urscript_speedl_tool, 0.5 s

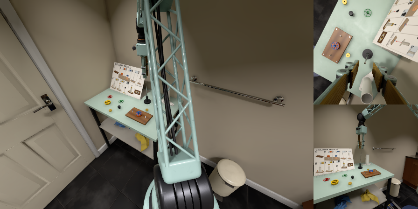R -95 439 935, -1 100 -2, 15 2 99, 42. Camera 740, 0 63 77, 100 0 0

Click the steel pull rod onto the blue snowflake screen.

speedl(in_tool([-0.002, 0.007, 0.020, 0.00, 0.00, 0.00]), a=5)
rq_move(194)
